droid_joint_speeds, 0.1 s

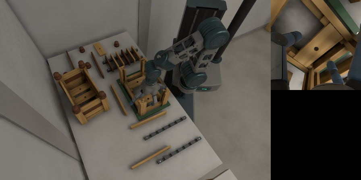R joints 13 58 -8 143 0 45 -106, 300 -253 64, 0 0 -100, 81 59 0, 88, tips 0 -54 162, 116 0 145, 0 53 161, -116 0 145. Torso joints 587. Base. Camera 809 -260 979, -51 -7 -86, -15 99 1

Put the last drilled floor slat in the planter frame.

[0.00, 0.00, 0.00, 0.00, 0.00, 0.00, 0.00, 0.01, 0.000, -0.072, -0.024, -0.030, 0.000, 0.012, 0.000, 0.076, -0.023, 0.021, 0.000, 0.009, 0.000, 0.000, 0.000, 0.00]
